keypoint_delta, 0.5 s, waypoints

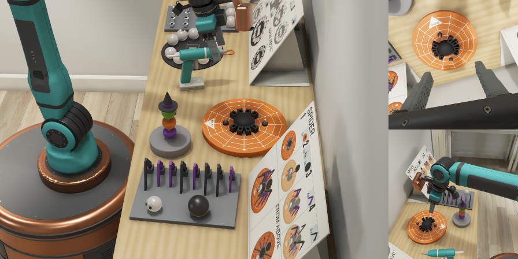R 42 987 1494, 26 96 -4, 17 -1 99, 69. Camera 2042, -2 65 76, 100 3 0

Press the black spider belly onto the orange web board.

R427530351596447484595448484
